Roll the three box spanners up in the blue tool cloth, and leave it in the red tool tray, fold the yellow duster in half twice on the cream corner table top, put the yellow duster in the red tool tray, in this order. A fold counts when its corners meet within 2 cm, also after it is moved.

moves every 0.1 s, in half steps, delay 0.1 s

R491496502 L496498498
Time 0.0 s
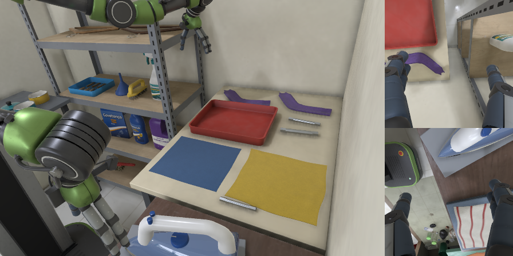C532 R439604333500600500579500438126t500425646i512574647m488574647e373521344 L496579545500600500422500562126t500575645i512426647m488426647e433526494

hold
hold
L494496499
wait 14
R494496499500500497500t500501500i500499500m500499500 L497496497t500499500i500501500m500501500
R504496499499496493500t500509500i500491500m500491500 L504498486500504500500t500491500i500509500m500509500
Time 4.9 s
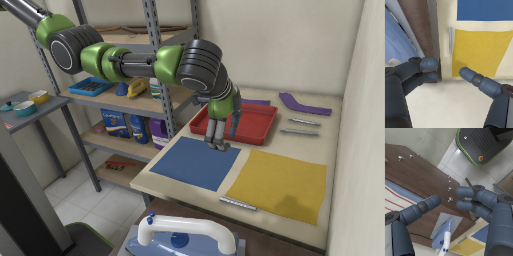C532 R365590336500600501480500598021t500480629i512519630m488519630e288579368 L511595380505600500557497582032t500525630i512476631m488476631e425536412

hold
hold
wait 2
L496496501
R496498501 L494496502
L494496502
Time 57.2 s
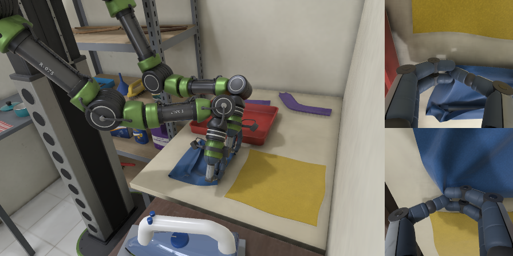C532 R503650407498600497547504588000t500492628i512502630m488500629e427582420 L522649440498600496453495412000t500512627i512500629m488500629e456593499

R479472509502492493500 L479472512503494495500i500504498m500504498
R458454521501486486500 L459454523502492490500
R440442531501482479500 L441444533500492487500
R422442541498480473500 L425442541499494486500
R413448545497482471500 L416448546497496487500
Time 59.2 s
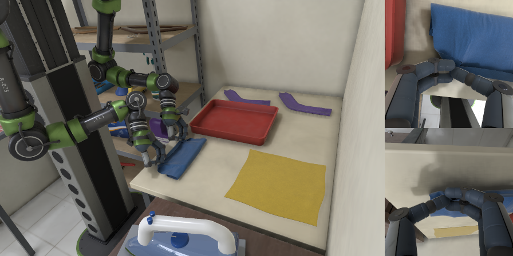C532 R455650434538592491535495594000t500493627i512503630m488501629e366597411 L474650468529594483457497410000t500512627i512499629m488499629e391587535

R496498495t500483503i500519501 L501498504i500481501m500481501
Rt500490501i500513501m500513501 Li500487501m500486501
R499498498 Lm500492501
hold
Rm500501500
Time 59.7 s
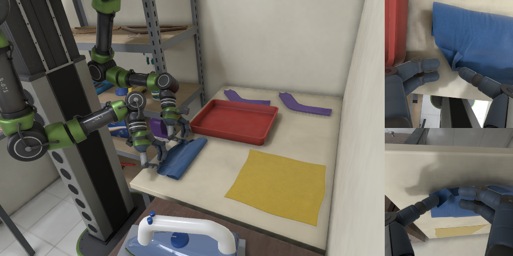C532 R454650433537592491535495593030t500476630i512523631m488523631e365597411 L475650469529594483457497410029t500524629i512478630m488478631e390587534

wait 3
R500500500
hold
hold
R497492503502498499500t500492500i500508500m500508500 L497492503t500509500i500491500m500491500
R494482502503496497500t500483510i500516510m500517510 L493482504t500517510i500483510m500483510
R490470503503492495500t500479516i500517515m500518515 L489470506500496500500t500521516i500482515m500482514
R490462503502484496500i500512512 L489462506500492503500m500488512
R494464499497472503500t500492507i500507506m500506506 L497464503498480507500t500508507i500494506m500494506
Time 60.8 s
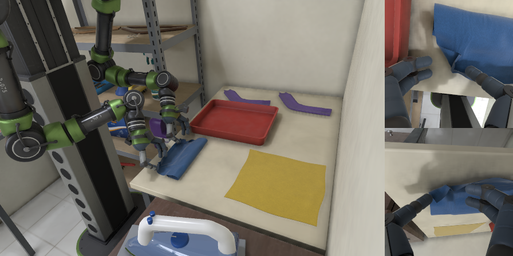C532 R454647434539592493533493594059t500461638i512537640m488537639e364596410 L474647470530594483458497409059t500539638i512463639m488463639e389586535

R505472493489458509500i500505503m500504503 L507472496496468514500i500495503m500495503
R517482486483444517500 L518482493494456518500t500501501
R525490480478436521500i500502501 L525488490494446521500m500498501
R529494479478430523500 L530492489495442522500
R529494479479428522500 L530494486496438524500
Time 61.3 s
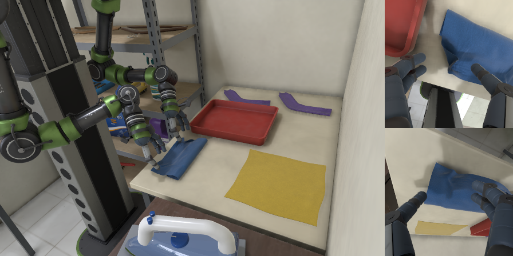C532 R455642432533594498501502600076t500453645i512546647m488546647e362596409 L476642469524596487482491402076t500547645i512454646m488454646e390586535

R529494479482426522500 L530494486498438523500
R528494477485426523500 L528494487498438520500
R528494477486426521500 L528494487500438518500
R528494477489426522500 L528496487501438520500
R526494478491426520500 L528494487502438519500
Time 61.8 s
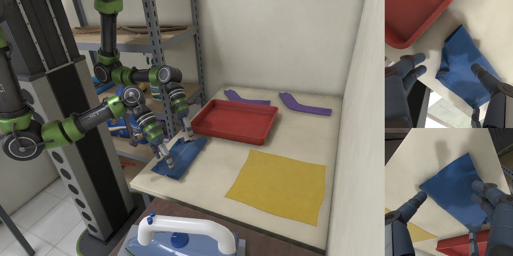C532 R461641428516599499447509585076t500453645i512546647m488546647e363597412 L482641467512599493530490405076t500547645i512453647m488454646e398590534

R528494480492430519500 L527494488503442516500
R523496484496442517500 L524496491505452512500
R515498487499458511500 L515496493505464509500
R506498492499476506500 L507498496502478506500
L502498499
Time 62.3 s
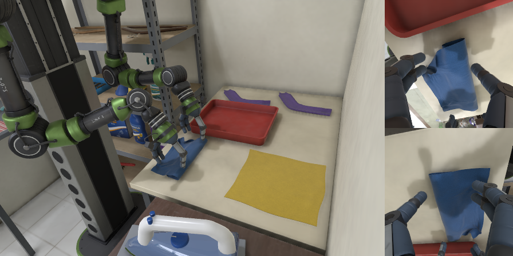C532 R467640424502600499414502550076t500453645i512546647m488546647e366597415 L488640465502600499565498424076t500547645i512453647m488454646e407593531

hold
hold
R498500501500500500500
L498500501
R500510503 L500510503
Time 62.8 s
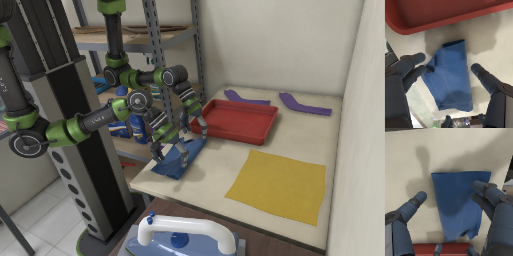C532 R467640423501600499411502546076t500453645i512546647m488546647e367597415 L488640464501600499568499427076t500547645i512453647m488454646e408594530

R498520504 L499520506500498500500
R499536506 L501534507499496498500
R501544507 L502544509
R499542506 L502544509
R498534504 L501534507500498500500
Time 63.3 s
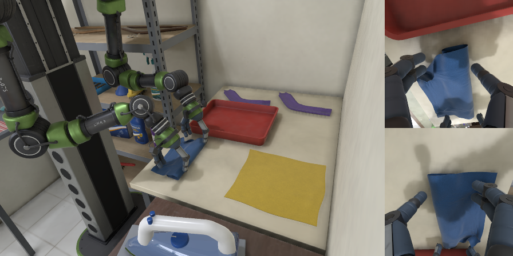C532 R467646424501600499411501546076t500453645i512546647m488546647e366597415 L489646466501600498570498428076t500547645i512453647m488454646e407593531

R498522501 L500522503
R498514501t500504497i500496498m500496497 L498514501t500496498i500504498m500505497
R498508501t500505495i500495496m500495496 L499508498t500495496i500505497m500506496
R500510500t500506493m500494494 L499508498t500494494i500506497m500506494
R500510500t500505493i500494493m500495493 L499510498t500495493i500507493m500505493
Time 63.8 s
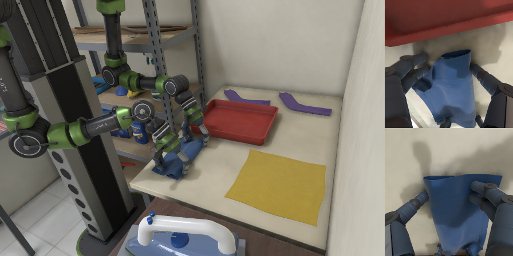C532 R467650425501600499411501546068t500457642i512543644m488541644e366597415 L489650466501600499570498429068t500543643i512456644m488459643e406593530

R500510500t500505493i500494493m500496493 L500510500t500495493i500507493m500504493
R500510500t500505493i500494493m500496493 L498510501t500495493i500506493m500504493
R498508501t500505493i500495493m500496493 L498508501t500495493i500505493m500504493
R498508501t500505495i500495494m500495494 L497508500t500495494i500505493m500504495
R497508500t500505497i500495495m500495496 L497508500t500495496i500505495m500505497
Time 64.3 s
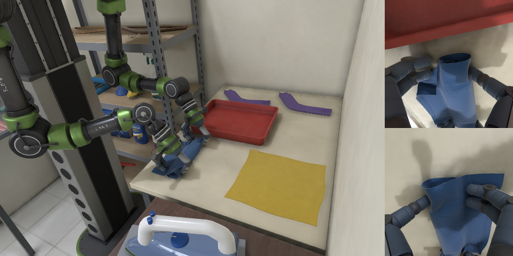C532 R467653425501600499411501546051t500466631i512534634m488534633e366597415 L489652466501600498570498429052t500535632i512466634m488467632e406593530

R499508498t500505499i500495498m500495499 L498508501t500495498i500505498m500505499
R499506498t500505500m500495500 L498506501500498500500t500496499i500504499
Rt500505500i500495500m500495500 Lt500495500i500505500m500505500
R498502501t500505500i500495500m500495500 Lt500495500i500505500m500505500
Rt500505500i500495500m500495500 Lt500495500i500505500m500505500
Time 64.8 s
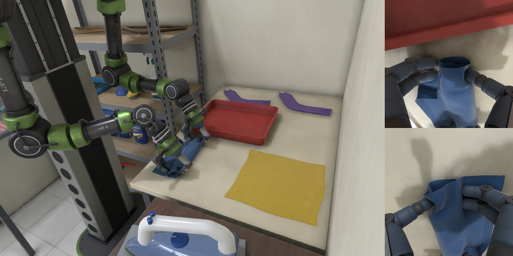C532 R467654424502600499411502546037t500473629i512528631m488527631e366597415 L489654466501600498571498429039t500529629i512472631m488473631e406593530

Rt500505500i500495500m500495500 Lt500495500i500505500m500505500
Rt500505500i500495500m500495500 Lt500495500i500505500m500505500
Rt500505500i500495500m500495500 Lt500495500i500505500m500505500
Rt500504500i500495500m500495500 Lt500495500i500505500m500505500
Rt500504500i500495500m500495500 Lt500495500i500505500m500505500
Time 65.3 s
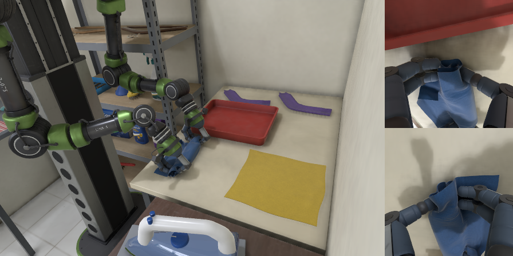C532 R467654424502600499411502546023t500480629i512520630m488520631e366597415 L489654466501600498571498429024t500522629i512480631m488480631e406593530

Rt500504501i500495500m500495500 Lt500495500i500505500m500505500
Rt500504501i500495500m500495500 Lt500495500i500505500m500505500
Rt500504501i500495500m500495500 Lt500495500i500505500m500505500
Rt500504500i500495500m500495500 Lt500495500i500505500m500505500
Rt500505500i500495500m500495500 Lt500495500i500505500m500505500
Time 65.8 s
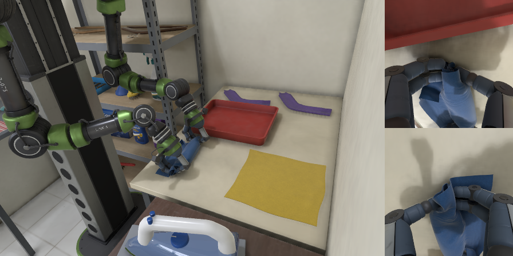C532 R467654424502600499411502546010t500486629i512513630m488513631e366597415 L489654466501600498571498429010t500514629i512487631m488487631e406593531

Rt500505500i500495500m500495500 Lt500495500i500505500m500505500
Ri500495500m500495500 Lt500495500i500505500m500505500
R497498500t500504501i500495500m500495500 Lt500495500i500505500m500505500
R497494500t500504501i500495500m500495500 L500494500t500495500i500505500m500506500
R497490500t500499500i500494499m500494499 L498488501t500495500i500505500m500506499
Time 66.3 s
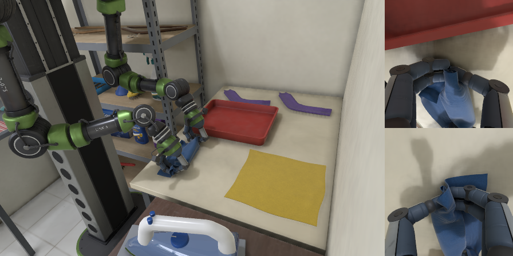C532 R467654425502600499411502546000t500491630i512508631m488508632e366597415 L489654466501600498571498429000t500509630i512493631m488493632e406593530

R498478501t500499499i500494499m500493499 L498478501t500500499i500506499m500502498
R500468500t500503498i500498498m500497498 L497468500502502499500t500496497i500503498m500505497
R500466500t500509495i500496496m500495496 L499466498t500490493i500506495m500509494
R500472500t500514491i500493494m500492493 L500470500t500485490i500509494m500512493
R498482501t500516489i500489493m500489492 L500480500t500485489i500509493m500513492
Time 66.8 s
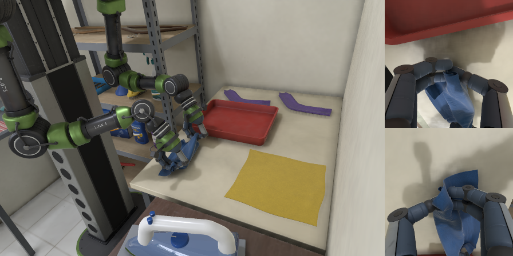C532 R467649424501600499411502546000t500490630i512506631m488506632e366597415 L489649466501600499570498429000t500507630i512497630m488494632e406593531

R498490501 L498490501t500486490i500509494
hold
hold
hold
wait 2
R503484503 L504484505498498501500
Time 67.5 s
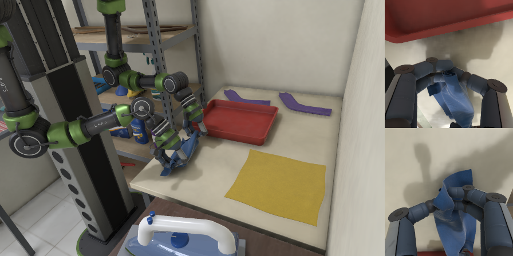C532 R467647425501600499411502546000t500491629i512506631m488505631e367597415 L489647466501600499570498429000t500506629i512498629m488494631e406593531

R506464508 L508466509
R513436515501500502500 L515438516498494501500
R519418523 L522420523500492503500
R531412534501502502500 L532412533500488503500
R541420547501502502500 L544420544500488503500
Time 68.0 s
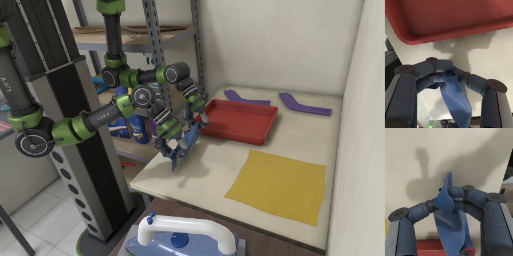C532 R470636428501600500411501546000t500491629i512506631m488505631e370597416 L492636469500600498573499431000t500506629i512498629m488494631e407594529

R559442563 L562442563501486502500
R576464580 L579464580501486502500i500508495
R587480594 L589480593503484500500
R592488600 L595488600502484499500
R596490602 L595492603503484497500
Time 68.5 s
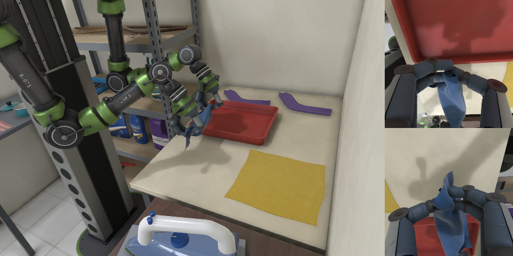C532 R485626443500600500412500547000t500491629i512506631m488505631e390596422 L507626484499600499580500440000t500506629i512498629m488494631e413596519

R596492602 L595492603503484497500
R595494600 L594494602503484497500
R591498599 L591498599503484497500
R585512591 L585510591503488497500
R574528581 L574526581502492499500
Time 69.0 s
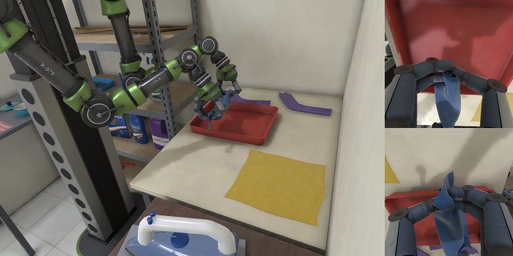C532 R506626466499600500412500547000t500491629i512506631m488505631e413588435 L528626507500600500586500450000t500506629i512498629m488494631e429598514

R553544568 L553540568502496499500
R528552557 L528550557
R497556541 L496554542502498499500
R471558531 L473556533
R456560525 L456554528
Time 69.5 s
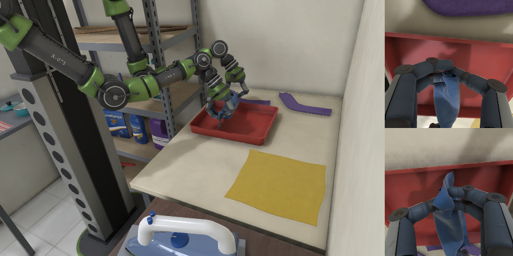C532 R515635479500600500412500547000t500491629i512506631m488505631e424579444 L537636520500600500588500452000t500506629i512498629m488494631e438597515

R452558524 L452552524
R455552521 L457550523
R461546516 L463546518
R470536514 L471536516
R478528508t500514491 L478526511t500487491m500512493
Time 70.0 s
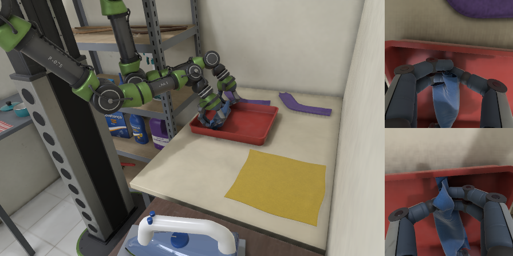C532 R506647484500600500412500547000t500491629i512506631m488505631e418582445 L528648525500600500588500452000t500506629i512498629m488494631e429598514

R487516506t500507494i500496496m500496496 L487514506t500494494i500501497m500505495
R493508501t500494499i500508499m500509499 L491508502t500508499i500488501m500492499
Rt500485501i500517500m500517500 L497502500t500515500i500485500m500483499
Rt500483501i500518500m500519500 Lt500520502i500479502m500482501
R497498500t500487501m500513500 Lt500514501
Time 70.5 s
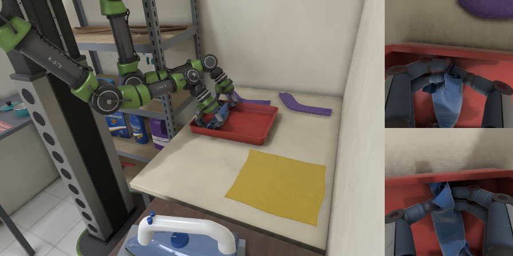C532 R504651485500600500412500547015t500483629i512516630m488515630e417583445 L526651526500600501588500452012t500515628i512487629m488485630e426597513

Rt500495500i500505500m500506500 Lt500507501i500491501m500494500
Li500497500
hold
R499498498 L499498498
R500498497 L500498497t500499500
R502498496 L500496497
L500496497
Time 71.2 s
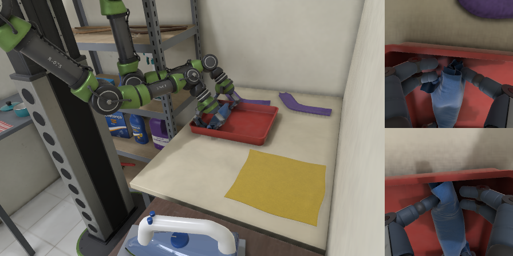C532 R504651485500600500412500547032t500475629i512524630m488524630e417583445 L526651526500600501588500452033t500526630i512476630m488476630e427597513

hold
hold
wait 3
R497496500
hold
hold
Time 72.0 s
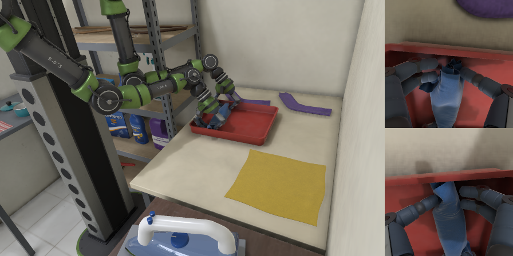C532 R504650485500600500412500547032t500475629i512524630m488524630e417583445 L527650526500600501588500452032t500525630i512476630m488476630e427597513

hold
R497494500 L497492500
R497486500 L497484500
R497470500 L497470500
R497454500 L496454498
R497438500 L499436498
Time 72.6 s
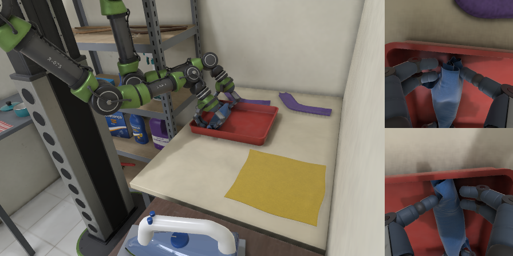C532 R504647485500600500412500547032t500475629i512524630m488524630e417583445 L526647526500600501588500452032t500525630i512476630m488476630e427597513

R497428500 L499426498
R499434498 L499432498
R499448498 L497448500
R497470497 L497470500
R497484500
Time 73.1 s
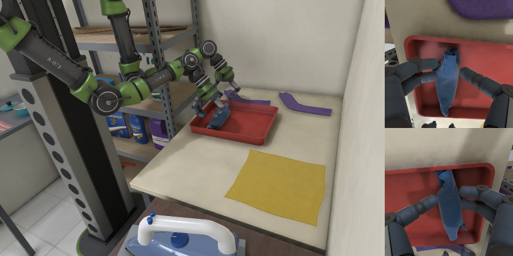C532 R504634485500600500412500547032t500475629i512524630m488524630e417584445 L526634526501600501588500452032t500525630i512476630m488476630e428598514

hold
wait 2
Lt500501500
Lt500507506i500494506m500495506
Lt500522515i500479515m500479515
Lt500539516i500462516m500462516
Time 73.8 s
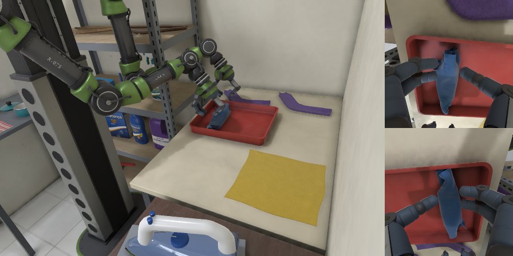C532 R504633485500600500412500547032t500475629i512524630m488524630e417583445 L526634526500600501588500452035t500526631i512475632m488475632e429598514

Lt500539510i500458510m500458510
Lm500471502
Lt500514499i500485499m500485499
Lt500507499
hold
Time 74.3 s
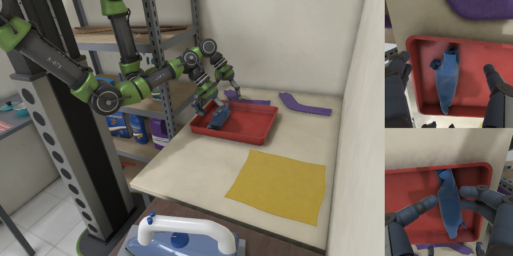C532 R504633485500600500412500547032t500475629i512524630m488524630e417583445 L526634526500600501588500452124t500570646i512428647m488429647e429598514

Ri500500501
Rt500494506i500506506m500506506
Rt500478515i500521515m500521515
Rt500461516i500538516m500538516
Rt500460511i500542510m500542510
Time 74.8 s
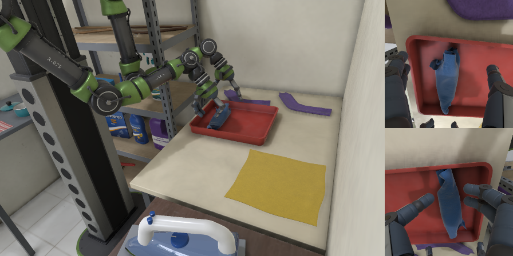C532 R504633485500600500412500547057t500462640i512537641m488537641e417583445 L526634526500600501588500452126t500575646i512426647m488425647e429598514

Rt500474503m500529502
Rt500486499i500515499m500514499
Rt500494499
Rt500496499
R499498496t500504500i500496500m500496500 L497498497t500495500i500505500m500505500
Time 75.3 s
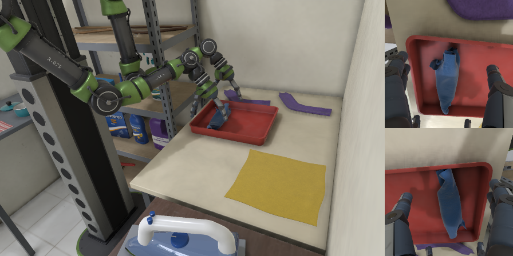C532 R504633485500600500412500547126t500427646i512574647m488573647e417583445 L526634526500600501588500452126t500575646i512426647m488425647e429598514

R503498482t500511500i500488500m500488500 L504496483500502500500t500488500i500512500m500513500
R509498464t500511500 L511496466
R518498434500502500500t500510499i500490499m500490499 L523496437500504500500t500490499i500510499m500510499
R528498408t500510499i500490499m500490499 L530496413500504500500t500490499i500510499m500510499
R532498391t500510500i500489500m500489500 L536496396499506498500t500489500i500511500m500511500
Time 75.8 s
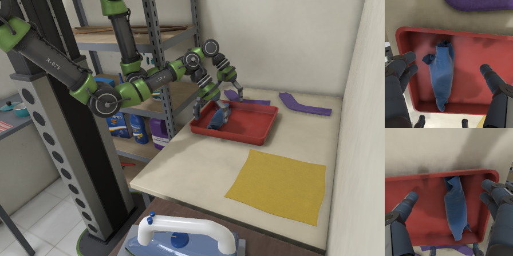C532 R507633477500600500412500547104t500439646i512560647m488560647e417584442 L529633519500600501587500451105t500562646i512440647m488440647e430598514

R536496383t500511500i500488500m500488500 L539496390497506500500t500488500i500512500m500512500
R535496381t500512500i500488500m500488500 L540496387497506500500t500488500i500513500m500512500
R535496381499502498500t500506500i500496500m500496500 L541496389499506498500t500499500i500501500m500501500
R535496381t500506500i500496500m500495500 L540494387499506498500t500493500i500505500m500505500
R536494383t500503500i500497500 L540494387499506498500t500497500i500504500
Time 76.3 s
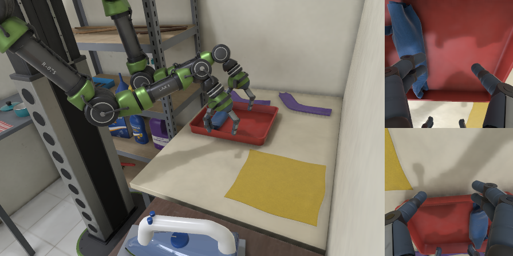C532 R515633452500600500412500548076t500453646i512546647m488546647e418586433 L539633495500600500585500447079t500549646i512453647m488453647e438597513

R535496381t500506500i500495500m500495500 L540494387497506500500t500495500i500505500m500505500
R536496380t500514498i500488499m500489499 L540496387500506500500t500496500i500503500m500503500
R535496381t500502500i500498500m500498500 L541494389499508498500t500487498i500510499m500510499
R535496381499502498500t500498500m500501500 L538494389t500496500i500503500m500503500
R535496381 L538494389499506498500t500502500i500499500m500499500
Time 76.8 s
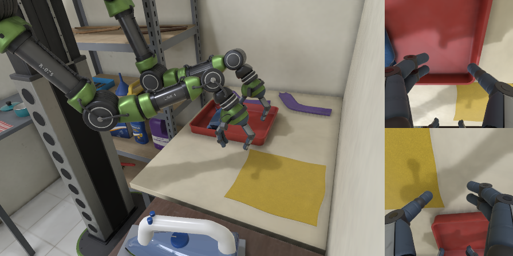C532 R523632426500600500413500548059t500462645i512539646m488538646e422585424 L548632471500600500582500443060t500538645i512461646m488461646e451595507

R536494383 L538496389497506500500
R536496383 L541496389499506498500
R536498383t500499500 L539496390499506498500i500499500m500499500
R533502385499502498500 L539500393499508498500
R532506391 L536506398500508500500
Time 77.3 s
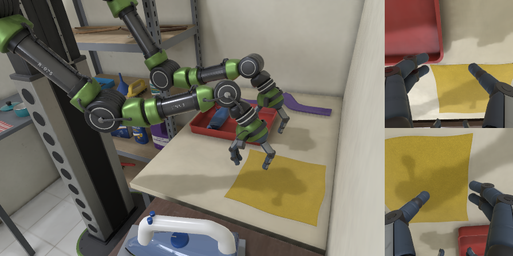C532 R532632401500600500413500549066t500458645i512541647m488541646e429581415 L557632447500600499580499439067t500543645i512459646m488459646e465589497

R529512399 L534512405500508500500
R526518409 L530516413499508498500
R520516427 L522516433
R514512447 L516512450499504498500
R507506471 L507506474
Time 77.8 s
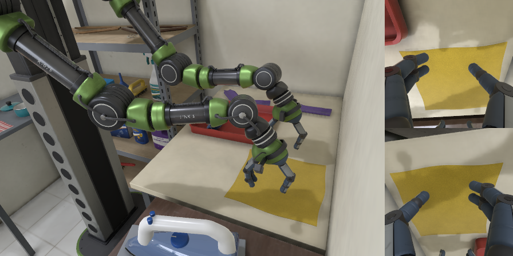C532 R538636381500600500413501550067t500458645i512541647m488541646e437574406 L564635428500600500576500435067t500543645i512459646m488459646e476580485

L501500489
R499498498500500500500
hold
hold
R497502500t500504500i500496500m500496500 L498502501t500496500i500504500m500504500
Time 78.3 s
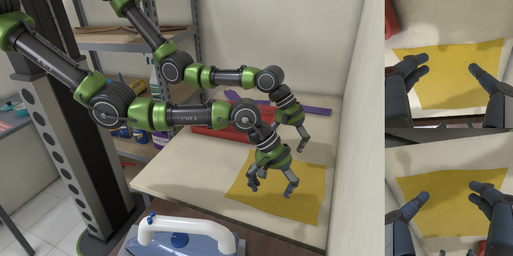C532 R539636378501600500413501550067t500458645i512541647m488541646e438572404 L565636425500600499576499435067t500543645i512459646m488459646e478578483

R497506500t500512500i500488500m500488500 L498508501t500488500i500512500m500512500
R496514501t500512500i500488500 L497516500t500492500i500508500m500508500
R496520501t500503500i500497500m500497500 L497520500t500496500i500503500m500503500
R496524501t500502500i500498500m500498500 L497524500t500497500i500502500m500503500
R496526501t500503500i500497500m500498500 L497526500m500502500
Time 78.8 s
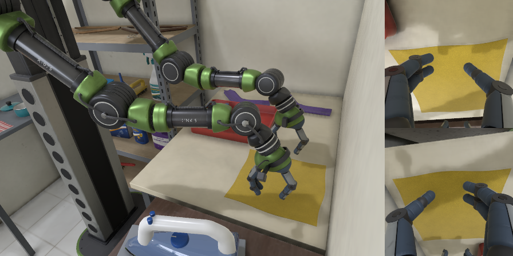C532 R539639378500600500413501550048t500467646i512532647m488532647e439572404 L565639425500600499576499435051t500534645i512466647m488466647e478578483

R496526501t500509498i500493499m500494499 L497528500500498500500t500493499i500505499m500505499
R496526501t500502500i500498500m500499500 L497528500t500499500i500501500m500501500
R496526501i500499500m500499500 L497528500t500495499i500504499m500504499
R496526501i500501500 L497526500t500501501i500502501m500501501
R497526500 L497526500t500496500i500502500m500502500
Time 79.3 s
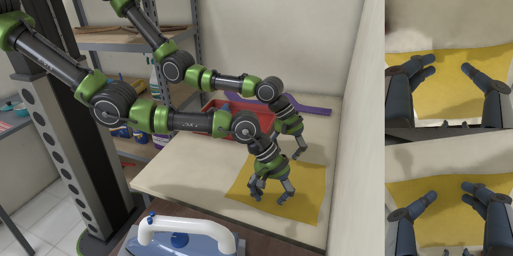C532 R538645378500600500413500550041t500471645i512528647m488529646e439571404 L565645425500600499576499435041t500529645i512470646m488470646e479577483

R497524500 L496524501t500502501m500500501
R497518500 L497520500500498500500t500501500
R497512500 L497514500
R497506500
Rt500504500i500496500m500496500 Lt500496500i500503501m500505500
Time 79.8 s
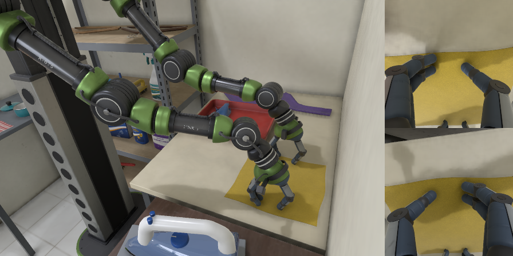C532 R539650378501600500413501550042t500470646i512529646m488529646e441570404 L565650425500600499577500436041t500530645i512471646m488471647e480576482

Rt500505500 Lt500495500i500504501
R497506500t500505500m500496500 L497506500i500504500m500505500
Rt500505500i500496500m500496500 Lt500495500i500505500m500505500
Rt500505500m500496500 Lt500495500i500505500m500505500
Rt500505500i500496500m500496500 Lt500495500m500505500
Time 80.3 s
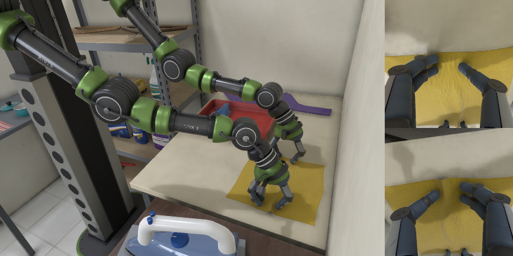C532 R539650378501600500413501550032t500476645i512525646m488525646e442569404 L565650425500600500577500436031t500524645i512476646m488476647e480576482

Rt500505500m500496500 L497506503t500495500i500504500m500505500
Rt500505500i500496500m500496500 Lt500495500i500504500m500505500
Rt500505500i500497501m500496501 Lt500495500i500504500m500505500
R494504502t500505500i500497501m500496500 Lt500495500i500504500m500505500
Rt500505500i500497500m500496500 Lt500495500i500504500m500505500
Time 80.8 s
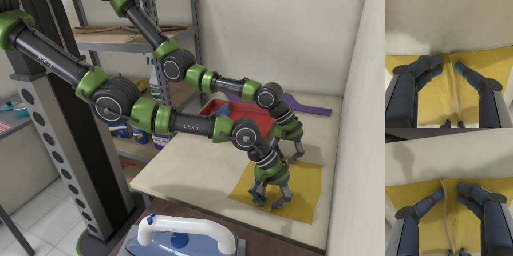C532 R539650378501600500413501550020t500483645i512521646m488520646e442569404 L565650425500600499577499436018t500517645i512481646m488482646e480576482

R496504501t500505500i500496500m500495500 L497504503t500495500i500504500m500505500
Rt500505500i500496500 Lt500496500m500504500
Rt500504500m500496500 Lt500496500i500504500m500504500
R494502499t500504500i500496500m500496500 Lt500496500m500504500
Rt500504500m500496500 Lt500496500i500503500m500504500
